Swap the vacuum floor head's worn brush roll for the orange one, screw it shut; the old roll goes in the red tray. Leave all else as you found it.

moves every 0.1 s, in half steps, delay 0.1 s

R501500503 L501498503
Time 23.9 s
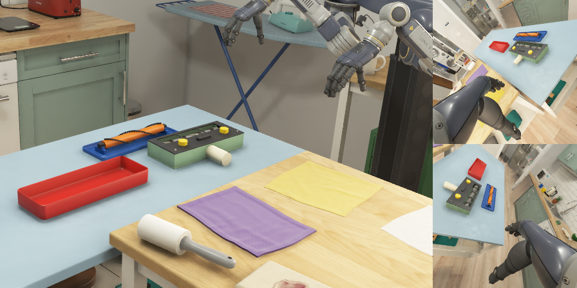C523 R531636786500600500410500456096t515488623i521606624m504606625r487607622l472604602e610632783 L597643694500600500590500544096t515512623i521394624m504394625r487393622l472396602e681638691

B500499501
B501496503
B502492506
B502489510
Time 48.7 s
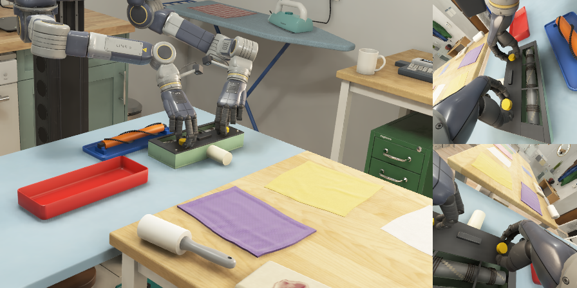C523 R488681678500600500545500411031t515523625i524569625m506570625r490540566l479539559e399618682 L516682707500600500534500594031t515476624i524430625m507431625r490459565l478461560e513649803

R497500501499586502500e579510548 L497498501498584499500
R498500503501572503500 L496498502498572499500
R498498503502546501500 L496498502500546500500
R495500504500518500500 L496498502500518500500
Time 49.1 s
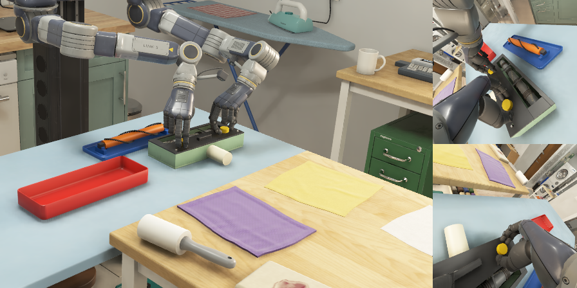C523 R488681678500600499483499401031t515523625i524569625m506570625r490540566l479539559e415620691 L516682706500600500583500556031t515476624i524430625m507431625r490460566l478461560e507640786

hold
hold
hold
hold
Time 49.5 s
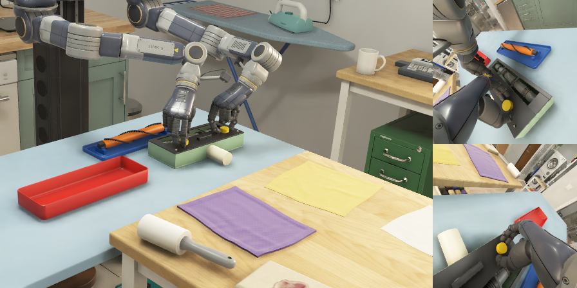C523 R488682678500600499476499403031t515523625i524569625m506570625r490540566l479539559e417620693 L516682707500600500587500549031t515476624i524430625m507431625r490460566l478461560e505638783

hold
L499500502
hold
hold
R500498500t500504500i500498500m500497500 Lt500497500i500502500m500503500
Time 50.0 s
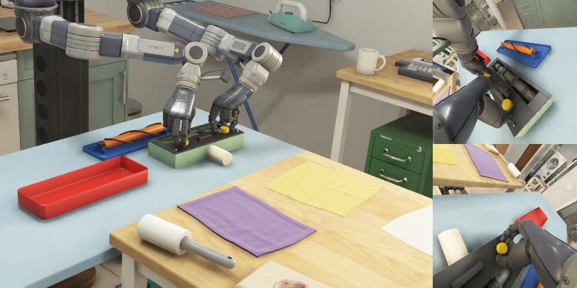C523 R488682678500600500476499403031t515523625i524569625m506570625r490540566l479539559e417621693 L516682706500600500587500549031t515476624i524430625m507431625r490460566l478461560e505638783

R502498501500498500500t500506500i500496500m500495500 L498498503500498500500t500495500i500504500m500505500
Ri500496500m500495500 Lt500495500i500504500m500505500
R499500502500496500500t500505500i500496500m500495500 L498498503500496500500t500495500i500504500m500505500
Rt500500499i500496500m500495500 Lt500501500i500504500m500505500
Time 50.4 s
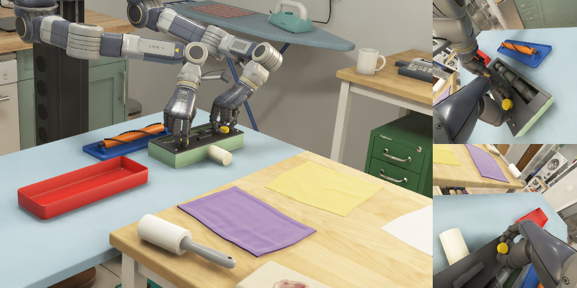C523 R488682678499600500477499403022t515528625i524566625m506565625r490540566l479539559e417621693 L516682707500600500587500550023t515473625i524434625m507435625r490460566l478461560e505638783

R497498501500496500500t500499500i500496500m500500499 L496498502498496499500i500504500m500501500
R497498501500490500500i500495500m500501499 L496498502500492500500i500505500
R498498503501484498500t500505499i500499500m500498499 L498498503501484498500i500505500
R498498503501464498500t501511498i499498499m500494499r500500498l500501499e471492479 L501500503501462498500t501494499i499501499m500504499
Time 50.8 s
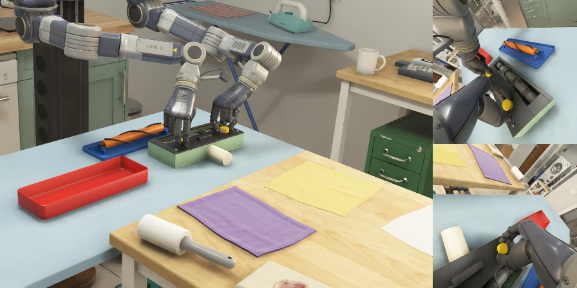C523 R488682678499600500483499401022t515527625i524562626m506565625r490540566l479539559e416620692 L516682706500600500584500555022t515475625i524438626m507436626r490460566l478461560e506639785

R499498502500440500500r500500497l501500497 L500500504500440500500t501490498i499503499m499506498r500500497l500499498e528534568
R497498501500418500500t500510497i499496498 L500498504498418499500t501487497i498504498m499507497l501500497
R497500501500406500500t499510497i499495498m500494498r500500497l501500497e416492456 L499498502500404500500t501487497i499506498m499508497r500500497l501499497
R497498501500404500500t499511497r500500497l501500497 L497498501500402500500i499508498m500509497r500500497l501499497
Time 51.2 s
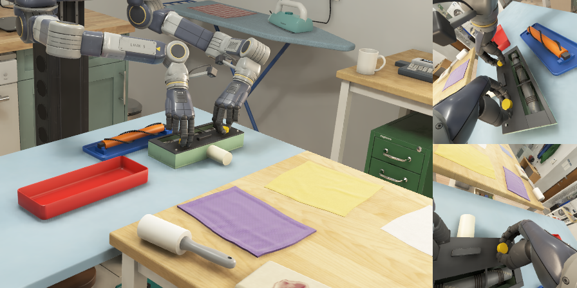C523 R488682678500600500532500405019t516529624i523563625m507563625r490540563l479539557e406618685 L516682707501600501548499588019t515471624i524437625m506437626r490460564l479461557e512646798

R497498501500406500500t499513496i499494498m499493497 L499498502498406499500t502488497r500500497e504522538
R497498501501410498500t499514496r500500497l500500498e434514477 L499498502498412499500r500500497l500500498
R497498501501416498500l500500498e450512485 L499498502499416502500r500500497l500500498
R497498501501422498500r500501497l500501498 L499498502499420502500
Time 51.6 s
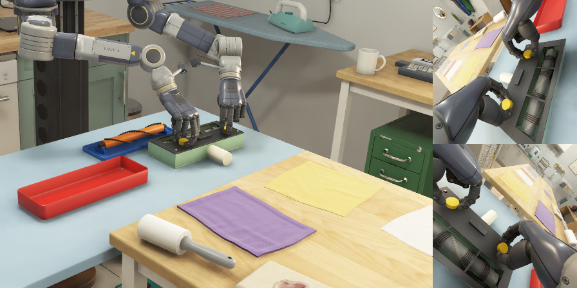C523 R488682678499600499585500448019t516529624i523563625m506563625r491540560l479539554e390619679 L516682706500600500481500598018t514471624i524438626m506437626r490460560l479460555e513650808

R498498499503426499500 L499498502500424500500r500499497l500499498
R498498499502426501500 L499498502501426498500
R498498499500424500500t498514496r499501499l500501499e512550503 L497498501500424500500t502489497i498506498m499508497l500499498
R498498499500422500500 L497498501500420500500t501490497i498505498m499507497r500499499
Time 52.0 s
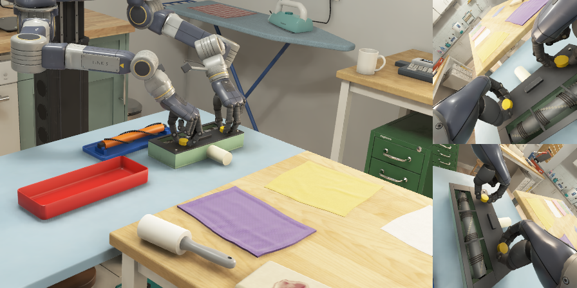C523 R488682678499600500600501502019t516529624i523563625m506563625r491541557l479540552e384627677 L516682706500600500431500573018t515471624i524438626m506437626r490459557l478459552e512650803

R498498499500418500500 L498498503500418500500t502489497i498506498m500508497
R497498501500414500500t498513496r500501499l500501499 L498498503500416500500t502487496m500508496r500499499e468486427
R497498501500412500500 L497498501500412500500r499499499
R497498501502420501500 L497498501500422500500t501489497
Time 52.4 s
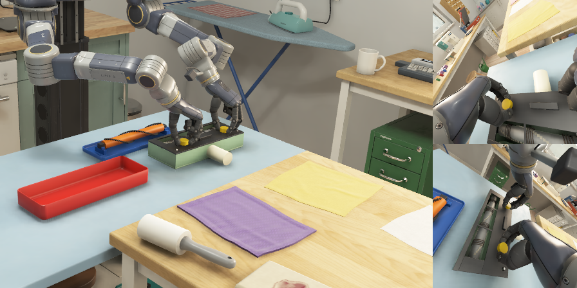C523 R488682678500600499580501559019t516530624i523563625m506563625r490542556l478541551e393635680 L516682706500600500402500518018t515471624i524438625m506438626r490458556l478459551e507648789

R499498502502436501500 L496498502500438500500t501487497r500499499e464482444
R498498503502446501500 L498498503500448500500
R497498505499460502500 L496498502500462500500t501491498i499505498m500507498
R497498505499482502500 L496498502500482500500t501490497i499506498m500507497
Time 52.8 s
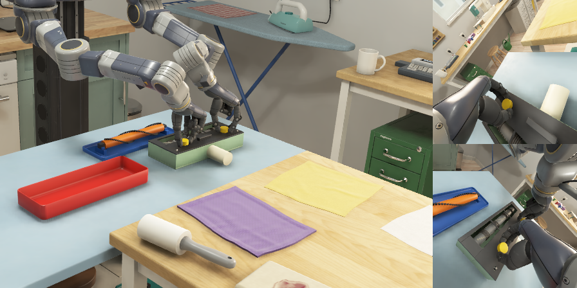C523 R488682677500600500545499589019t516530624i523563625m506563625r490542556l478542551e411632689 L516682706500600500404500473018t515471624i523438625m506437625r490457556l478459551e499644777

Lt501488497i499507498m500508497
Rt497513496m500492497r500501500 Lm500509496
hold
Rt498506498i500497499m500496498 Lt500494499i499504499m500505499
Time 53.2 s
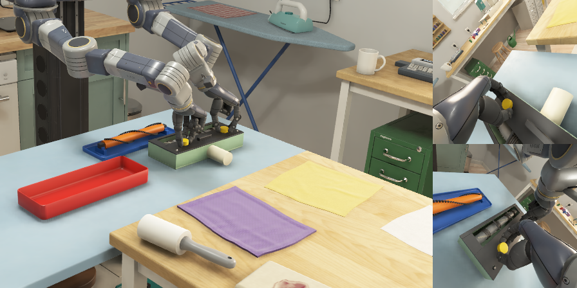C523 R488682678500600500541500591019t515530624i523563625m506563625r490543556l478542551e416631692 L516682706500600500405500468018t515471624i524438625m507437626r490457556l478459551e497644775

R497498505499502502500t501500500i500501500m499500500r500499500 L499498502500504500500t500500499i499500500m499500500
R497498505499510502500t501499500i500502500m500501500 L497498501500512500500t500502500i500498500m500498500
R495498504500520500500t500498500i500503500m500503500 L499498502500520500500t500503500i500497500m500497500
R496498502500536500500t500497500i500504500m500504500 L499498502500536500500t500504500i500496499m500496499
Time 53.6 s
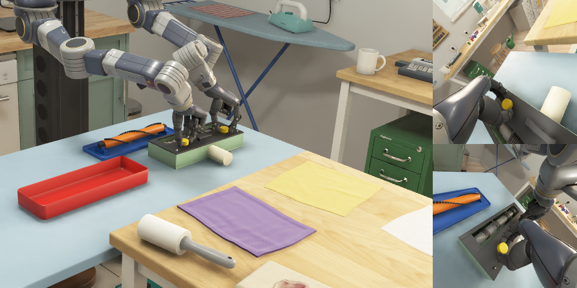C523 R488682678500600500546500589022t516528624i524565625m505564625r490542556l478542551e414631690 L516681706501600500404501473022t515472624i524436626m506435626r490457556l478459551e498644775

R498498503500556500500t500497500i500503500m500504500e429518459 L499500502500556500500t500505500i500495500m500494500r500501502l500501501
R498498503500570500500t500497500m500503500r500499502l500500502 L498500503500572500500t500502500m500496500r500502506l501503503
R497500505500584500500i500501500m501502500r500499506l500499503e413506466 L498500503499584502500m500498500r500501504l501502505e546510574
R500498504500592500500i500501500r500499506l501498506 L500500504501590503500i500499500r500503504
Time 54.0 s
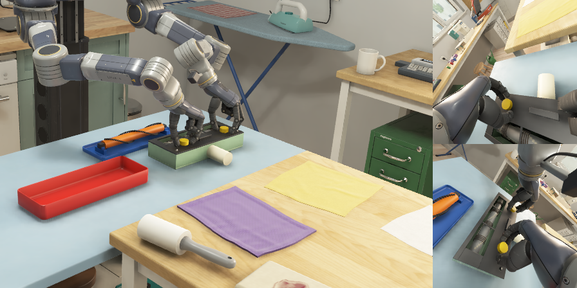C523 R488682677499600499580501560029t516525624i524568625m505569625r490541557l478541552e398635682 L516682706501600500402500518031t515477624i524431626m506430626r490459559l478461553e504647785

R500496504501588498500l500499503 L501498503500586500500r500501505l500500502
R500496504501582498500e463460488 L501498503500582500500l500500502
R501498503501578498500r500500502l500500502 L499498502500578500500
R501498503501576498500i500501500l500500502 L499498502499576502500r500500502l500500502e512506545
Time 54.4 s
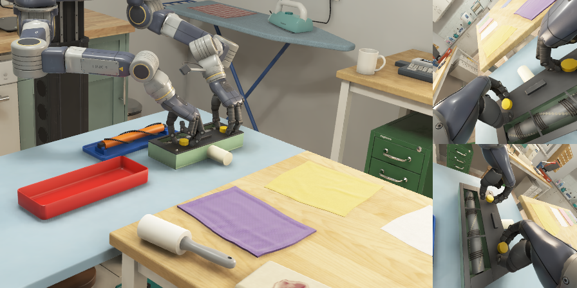C523 R488681678499600499600501500030t515524624i524569625m506569625r490541562l478540555e385630678 L516682707500600501432500573031t515476624i524430626m506430626r490460564l478461557e511649800

R500500504500576500500r500500502e518464505 L501498503499576502500r500500501
R500498504500580500500r500500502l500500502 L501498503500578500500l500500502
R499498502500584500500 L501498503500580500500
R500498500501586498500 L501498503500584500500
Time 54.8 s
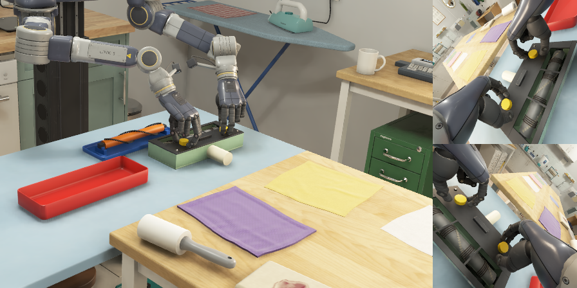C523 R488682678499600500584500445031t515524624i524570625m506569625r490541565l478540558e387621678 L516681707500600501484499599031t515476624i524430626m506430626r490460566l478461559e514651807

R500500500500590500500l501499501e574488526 L499500502498590499500e495488471
R500498500500596500500 L497498501498594499500
R502498501500598500500e593502545 L497498501500596500500
R499500502500590500500 L496500502500592500500
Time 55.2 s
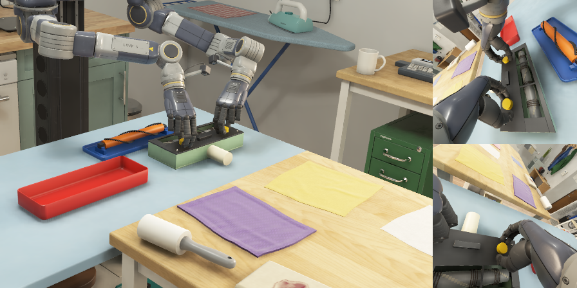C523 R488681678500600500530500405031t515524624i524570625m506569625r490541566l479539559e401619683 L516682707500600500549499587031t515476624i524430626m506430626r490460566l478461559e512648802

R496500502500580500500 L496498502500580500500
R496500502500564500500e557510541 L496498502500562500500
R496500502499534502500 L496498502500534500500
hold
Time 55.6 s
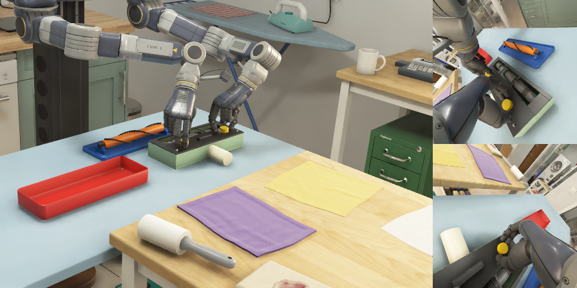C523 R489682678500600500477500403031t516524624i524570625m506569625r490541566l479539559e416621692 L516682706500600500586500550031t515476624i524430626m506430626r490460566l478461559e506639785

hold
L498500503498500499500
hold
hold
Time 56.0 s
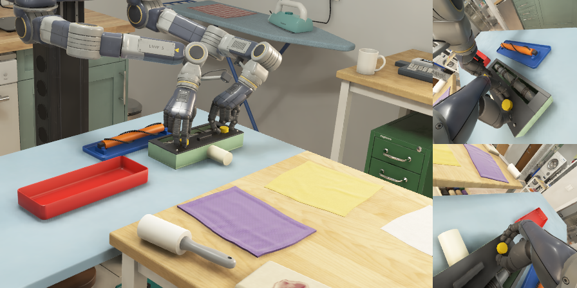C523 R488681678500600499476499403031t515524624i524570625m506569625r490541566l479539559e418620693 L516682707500600500587500549031t515476624i524430626m506430626r490460566l478461559e506638783

Rt499504500i500496500m500496500 L499498502t500495500i500506500m500506500
R499498502 L499498502500498500500
R499498502501498498500t500504500m500495500 L497498501500496500500i500506500m500506500
R499498502500496500500t500504500i500496500m500495500 Lt500496500i500506500m500506500
R497498501500496500500t500504500m500495500 L496498502500496500500t500501500i500504500m500506500
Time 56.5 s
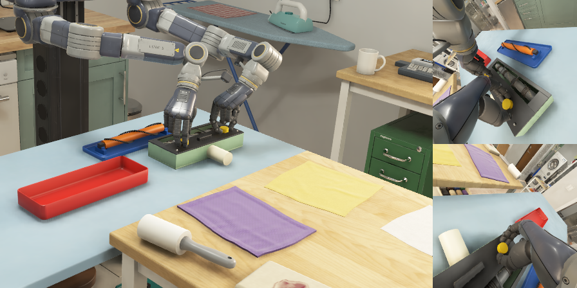C523 R488682678500600500477500403023t515527624i524566625m506566625r490541566l479539559e417620693 L516681706500600500587500550022t515473624i524436626m506436626r490460566l478461559e506638783

R497498501500494500500t500499500i500496500m500501500 L498500503500494500500t500498499i500502499m500502499
R499500502500492500500t500501500i500501500m500499500 L498500503501492498500t501491498i499503499m500503498r500499499l501500499
R499500502500484500500t500506499i500499500m500497499 L498500503501484498500t502485496i499505498m500505497r500500497l501500497
R499498502500464500500t501512497i499497499m500494498r500500497l500500498 L501500503500464500500t502484496i499507498m499506497
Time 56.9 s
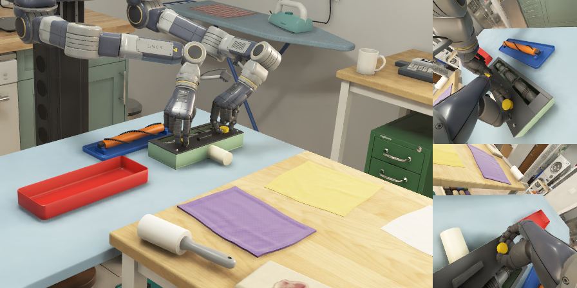C523 R488681678500600500481500402022t515527625i524564625m506565626r490541566l479539559e416620692 L516682706500600500584500554020t514473624i524437626m506437626r490460565l478461559e506639785

R497498501500440500500t500509498m500496498l501500497 L499498502500440500500i499508498m499507497r500500497e524534563
R497498501501420498500m500495498 L498498503500420500500m499508497r500500497l501499498
R497498501501410498500t500510497i500496499m500494498r500500497l501500497e421494457 L499498502500408500500m500508497l501499498e520532577
R497498501500406500500t500512497 L499500502500404500500r500500497l500499498
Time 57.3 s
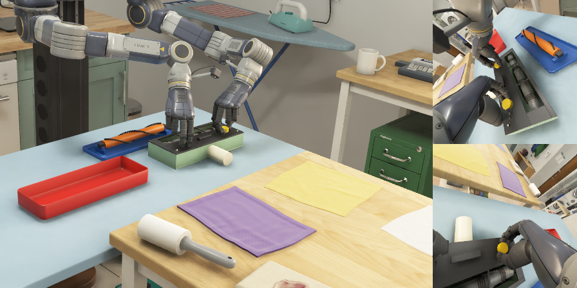C523 R488682678500600500523500403019t516529624i523564625m506563625r491540563l479539557e406619685 L516682707500600500556499583018t514471624i524438626m506437625r491460562l479461556e511647798

R498498503500406500500i499495499m500493498r499500497l500500498e425508469 L499498502498406499500e506520539
R499498502501410498500t499513496r499500497l500500498 L499498502498410499500r500500497l500500498
R499498502501416498500m500493497l500500498e450510485 L499498502499416502500
R499498502500420500500r500501497l500501498 L499498502499420502500r499499498l500499498
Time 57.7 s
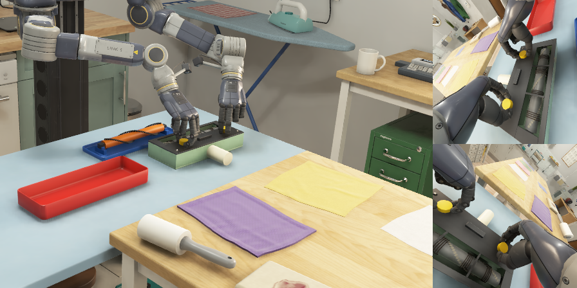C523 R488682678499600500580500440018t516530624i523564625m506563626r490540560l479539554e390620679 L516681706501600500490500599018t514471624i524438626m506437625r491460559l479460554e513651808

R499498502500422500500 L499498502500422500500
R498498503501424498500 L499498502500422500500
R498498503500422500500r500501499l500501499 L499498502500422500500t503486496i498508497r500499499l500499499e487486446
R498498503500418500500 L499498502500420500500
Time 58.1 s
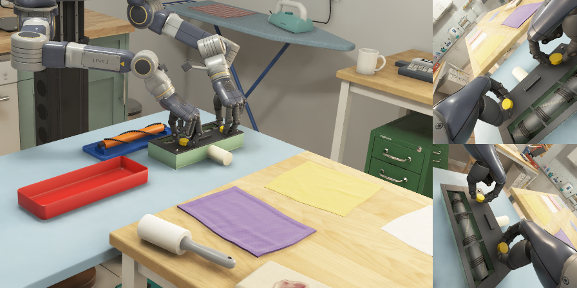C523 R488682678500600500600500493018t515530624i523563625m507563625r490541557l479540552e384627677 L516681706500600500436500577018t514471624i524438626m506437625r490459557l478459552e512650803

R498498503498416499500 L500498500500418500500
R498498503498414499500r500501499l500501499 L498498499500414500500r500498499e466482424
R498498503500412500500 L497498501500412500500
R498498503500420500500 L499498502500422500500
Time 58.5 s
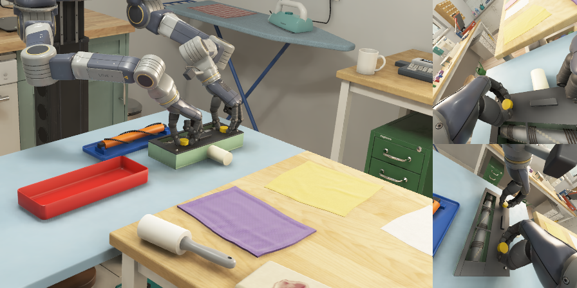C523 R488681678500600500585500553018t515530624i523563625m507563625r490542557l478541551e393635680 L516681706500600500403500525018t515471624i524438625m506438625r490458556l478458551e507647789

R498498503500436500500 L497498501500438500500
R498498503497448501500 L497498501500448500500
R497498505497460501500 L497498501500460500500
R497498505497478501500 L497498501500480500500
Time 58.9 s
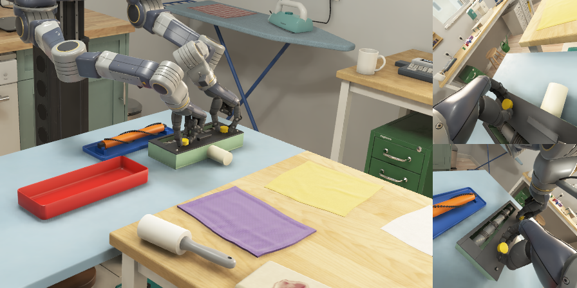C523 R488681678500600501549499587018t515530624i523563625m507563625r490542556l478542551e412632689 L516681706500600500403500476018t515471624i524438625m506438625r490457556l478458551e498645777

hold
hold
R497498505497504501500t499511497i500497499m500495498 L498498499499502502500t502488497i499506498m500506498
R497498505499506502500t500504499i500499499m500498499 L498498499499506502500t501495499i500502499m500502499
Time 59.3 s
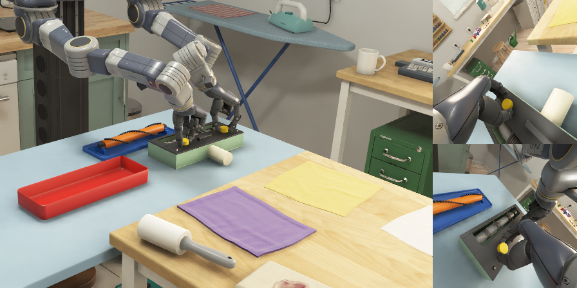C523 R488681678500600500540500592018t515529624i523563625m507563625r490542556l478542551e417631692 L516681706501600500406501467018t515471624i524438625m506438625r490457556l478458551e497644774

R496498502500514500500t500499500i500501500m500501500 L497498501499516502500t500501500i500499500m500499500
R498498503498526499500t501498500i500503500m500502500 L499498502500528500500t500502500i500498500m500498500e519500519
R497498501497548501500t501498500i500504501m500504500e430516458 L500498500500546500500t500504500i500497500m500497500
R497498501499564502500t501497500i500505500m500505500 L499500502500564500500t500504500i500496500m500496500
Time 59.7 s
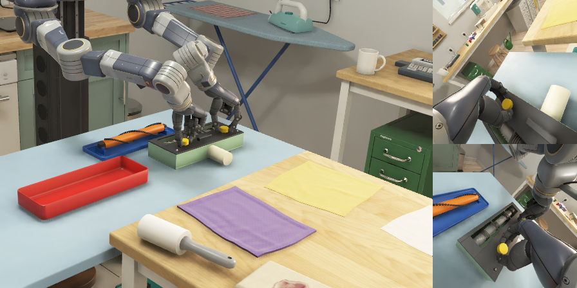C523 R488681678500600500550500587022t514526624i523563625m507564625r490542556l478542551e411633688 L516681706500600500403500477021t515473624i524436625m506436626r490457556l478458551e499645777

R496498502498580499500 L498500503499578502500t500504500i500495500m500494499r500501502l500500502
R497500501498592499500i500503500m500503500r500498503l500499501e410502467 L500500504499590502500t500501500r500502506l501502505e544512576
R499498502501590498500m500502500r500498506l501498505 L501500503500590500500m500498500r500501505l500502503
R501498503501584498500r500500505l500499504 L501498503500584500500r500503505l501502505
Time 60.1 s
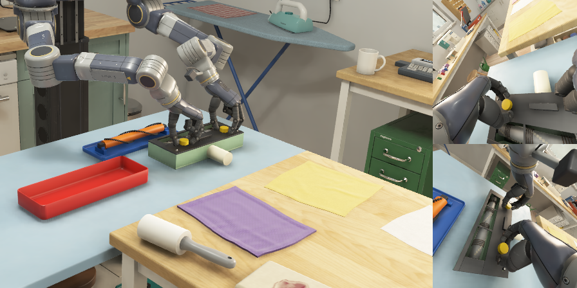C523 R488682678499600499589501545030t515524624i523568625m507569625r490542556l478542551e391635680 L516681706500600500406500533031t515477624i524431625m506430625r490458558l478459553e508647791

R501498503500580500500r500500503l500499503e475454491 L499498502499580502500r500502504l500501504
R499498502500578500500r500500502l501498503 L501500503499578502500
R499498502500576500500l501498503e506464502 L501498503500576500500r500500502e510504540
R500498504501580498500i500501500r500500502 L501498503500578500500l501500501
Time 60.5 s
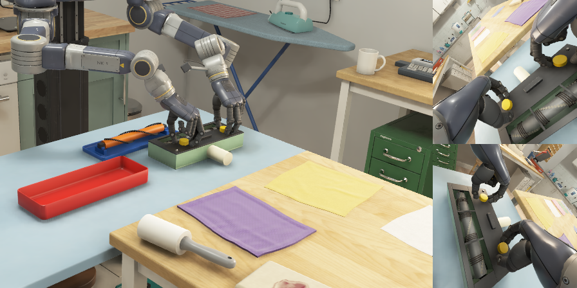C523 R488682678499600500599501486031t515523624i523569625m507570625r490541562l478539556e384626677 L516681706500600500443500582031t515476624i524431625m506430625r490461564l478461558e512650804

R499498502500584500500r500500502l500500502 L499498502500582500500r500499501
R500498500500588500500e558474518 L499500502500586500500r500499501
R500498500500590500500r500500502 L499500502500590500500r500499501
R500498500500594500500l500501501e580490531 L498498503500594500500
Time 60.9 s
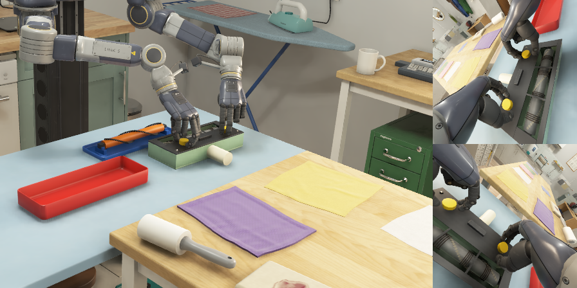C523 R488681678499600500573501432031t515523624i523570625m507570625r490541564l479538559e392620679 L516681706500600501500499600031t515476624i524431625m506430625r490460565l479461559e513650807

R500498500500598500500 L496498502498596499500
R499498502498596499500 L497498501497594501500
R498500503499584502500e580510549 L497498501500584500500
R497500501501572503500 L497498501500574500500
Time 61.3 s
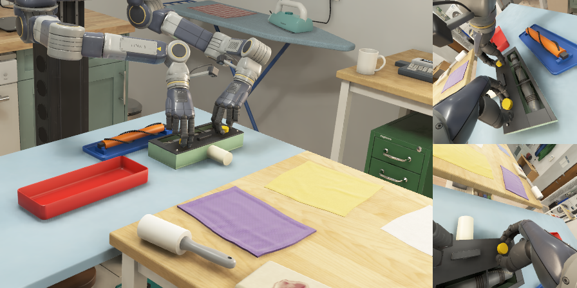C523 R489681678501600500511500401032t515523624i523570625m507570625r490541566l478539559e408620687 L516681706500600500564500577031t515476624i524431625m506430625r490460566l479461559e510645795

R496500502500546500500 L496498502498548499500
R496500502500518500500
L500500504501502498500
R498498503
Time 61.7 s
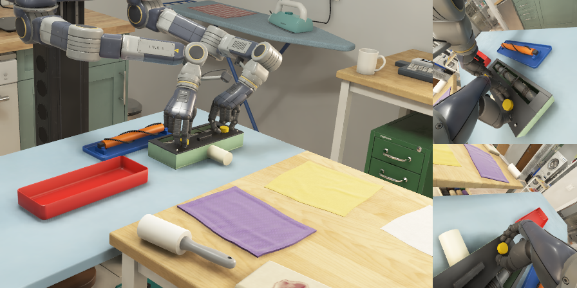C523 R488681678500600500476500403032t515523624i523570625m507570625r490541566l478539560e417622693 L516681706500600499587500549031t515476624i524431625m506430625r490460566l479461559e505638783

hold
Rt500503500i500498500m500498500 Lt500498500i500502500m500503500
R497500501t500505500i500495500m500495500 Lt500495500i500505500m500505500
R496500500500498500500t500505500 L497498505500498500500m500505500
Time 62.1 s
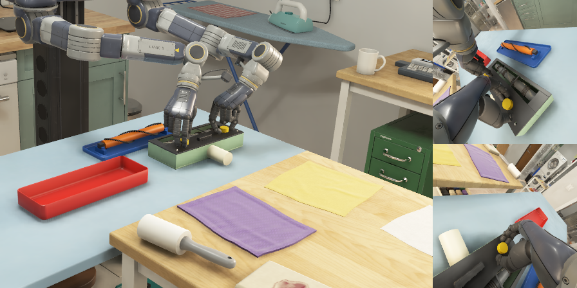C523 R488681678500600500476500403029t515525624i523569625m507569625r490541566l478539560e418622693 L516681706500600500587500549029t515475624i524432625m506432625r490460566l479461559e505638782

Rt500505500i500495500m500495500 L496498507500496500500t500496500i500505500m500505500
R497498501500498500500t500504500i500495500m500495500 Lt500496500i500505500m500505500
R497498501500496500500t499499500i500495500m500495500 L498500503500496500500t501501500i500505500m500500499
R497498501500494500500t500503499i500499499m500499499 L498500503500496500500t501497499i499502499m500503498
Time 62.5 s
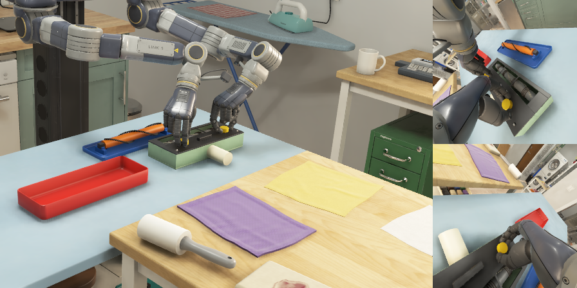C523 R488681678499600500477500403021t516528625i524564626m507564626r490541566l478539560e417622693 L516681707500600500586500550021t514472625i524437626m506436626r490460566l479461559e506639784

R499498502500492500500t500510497i500497498m499498498r500500499l500500499 L498500503500492500500t501491498i499503499m500505498r500500498l500500498
R500500504500488500500t501516496i499496498m499496498r500500497l501500497 L498498503500486500500t501486496i499504498m500507498r500500497
R499498502500468500500t500516496i499494499 L500498504500468500500t501490498m500505499l500500497e519518538
R497498501501444498500t500514496i499493498m500494498r500500497e454488468 L499500502500446500500m500506498r500500497
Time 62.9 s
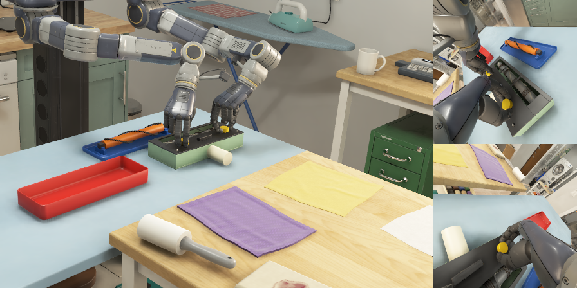C523 R488682678499600500486500401019t516530624i524564625m506563625r490541564l479539558e416621692 L516681707500600500581500558019t514470624i524437625m506436625r491460564l479461558e507640786

R497498501501422498500r500500497l501501497 L499500502499422497500t502491498i499505499r500500497l501499498
R497498501500408500500e422492458 L499500502499406497500t502489497i499506498m499508497l501499498
R497498501500402500500r499500497 L499500502500402500500t502488496i499507498r499500497l500499498
R497498501501404498500r499500497l500500498e419508467 L499500502499404502500t502487496l500500498
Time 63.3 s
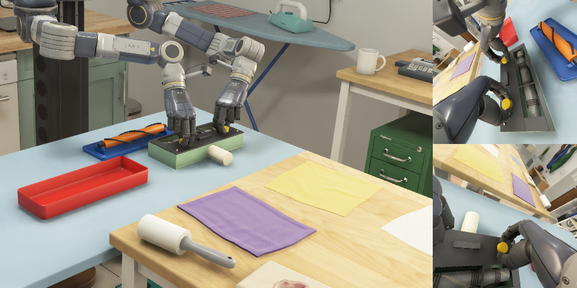C523 R488682678499600500545500411019t515530624i524564625m506563625r491541561l479540555e402619684 L516681707501600501534499594019t514470624i524437625m506436625r491460561l479460555e512648801

R497498501501410498500 L499498502497410501500i498507498m500508497r500499497l500500498e502514520
R498498503501416498500r500501497l500500498e449516484 L501498503498416499500l500499498
R498498503501418498500 L501498503500420500500r500499498l500499498
R498498503501420498500 L501498503500422500500
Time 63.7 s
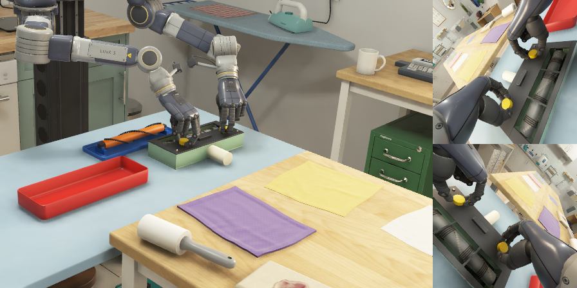C523 R488682678499600500591501457018t515530624i524564625m506564625r490541557l479540552e387621678 L516681707500600500470500595018t515470624i524437625m506436625r490459558l479459552e513651808

R499498502500424500500r500501499l500501499e494544498 L501498503500422500500t502489497i499506498m500507497r499499499l500499499
R498498503500424500500 L501498503500422500500t501492498i499505499m500506498
R498498503500420500500 L501498503500420500500r500499499
R498498503502416501500m500493497r499501499l500501499 L501498503500418500500r500499499e476484433
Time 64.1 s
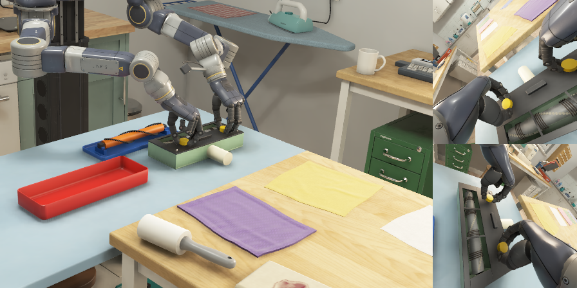C523 R488681678500600499599500514019t515530624i524564625m506564625r490542556l478541551e384630678 L516681707500600500422500563019t515470624i524437625m506437625r490458556l478458551e511650800

R498498503502414501500 L499498502500416500500
R498498503500412500500 L499498502500412500500
R497498505500418500500 L499498502500420500500
R497498505500434500500 L498498503501436498500e464482444
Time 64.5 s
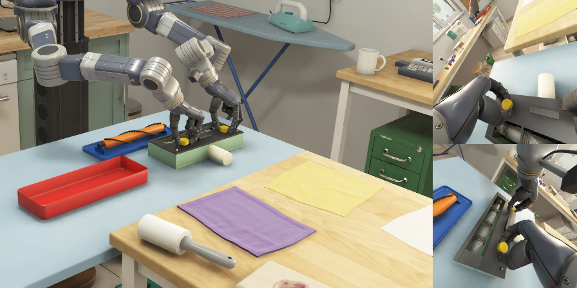C523 R488681677500600500571500570018t515530624i524564625m506564625r489543556l478542550e398635682 L516681706500600500400500504019t514471624i524438625m506437625r490457556l478458551e505647785

R498498503500446500500 L498498503501448498500
R497498505500458500500 L498498503500460500500
L498498503500480500500
R495498504497494501500
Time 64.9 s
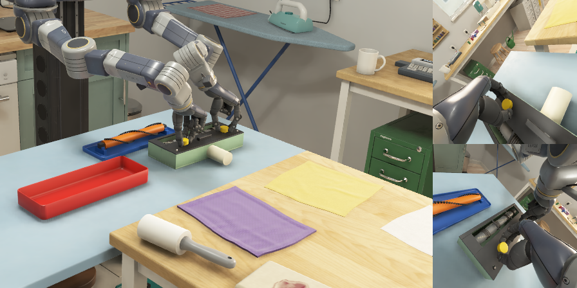C523 R488681678500600501541499591019t515530624i524563625m506563625r489543556l478542550e415631691 L516681706500600500405500469019t514471624i524438625m506437625r490457556l478458551e498644775

L498498503500500500500
Rt502514496m500494498r500501500
R495498504500502500500t501508498i499496499m500497499 Lt501494499i500502499m500503499
R495498504500504500500t500501500i500499500m500499500r500499500 L499498502500502500500t500499500i500501500m500501500
